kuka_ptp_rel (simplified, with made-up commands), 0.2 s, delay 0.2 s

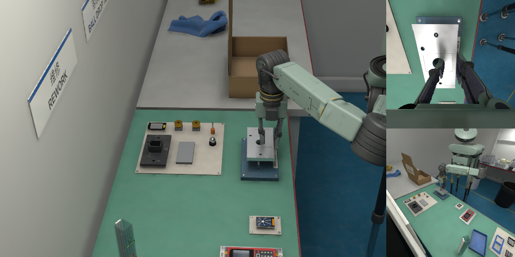R joints -66 106 72 133 66 91 33, 551 -25 75, 0 0 -100, -98 21 0, 25. Torso joints 569. Base. Camera 892 1244 1059, -8 -81 -58, -99 13 -4

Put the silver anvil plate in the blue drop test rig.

PTP_REL {A1 0.18, A2 -0.25, A3 0.71, A4 -0.05, A5 0.66, A6 -0.29, A7 0.08}
GRIP(12.1)
